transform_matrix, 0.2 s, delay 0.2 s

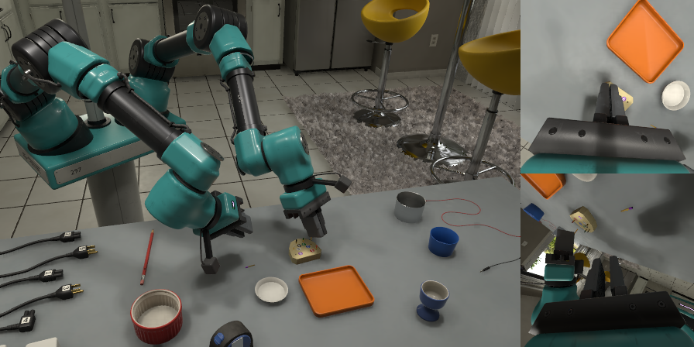R 784 -61 893, 9 74 -66, -64 -47 -61, 12. L 877 70 863, 49 2 -87, 4 -100 0, 1. Camera 1306 -514 1451, -61 59 -53, 69 72 1
right matrix: 0.765 -0.637 0.092 0.784 -0.479 -0.467 0.743 -0.061 -0.430 -0.613 -0.663 0.893; gripper: 0.012
left matrix: 0.871 0.043 0.489 0.877 0.037 -0.999 0.021 0.070 0.489 0.000 -0.872 0.863; gripper: 0.001

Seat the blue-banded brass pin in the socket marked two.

right matrix: 0.774 -0.626 0.093 0.785 -0.470 -0.471 0.747 -0.060 -0.424 -0.622 -0.659 0.894
left matrix: 0.866 0.043 0.498 0.878 0.034 -0.999 0.027 0.071 0.498 -0.006 -0.867 0.860; gripper: 0.000
